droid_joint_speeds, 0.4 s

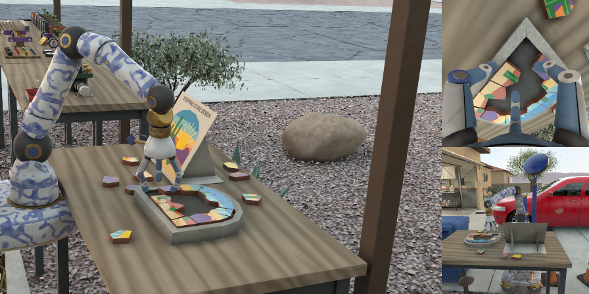R joints 6 18 -46 105 19 66 -73, 365 -272 78, 4 8 -100, 97 24 6, 71, tips 0 -43 147, 38 22 147, -37 22 146. Torso joints 416. Base. Camera -161 -1830 709, 40 87 -30, 92 -40 6

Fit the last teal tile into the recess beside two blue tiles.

[0.39, 0.04, 0.01, -0.06, -0.05, 0.00, -0.93, 0.50, 0.000, 0.000, 0.000, 0.000, 0.000, 0.000, 0.000, 0.000, 0.000, 0.000, 0.000, 0.000, 0.000]
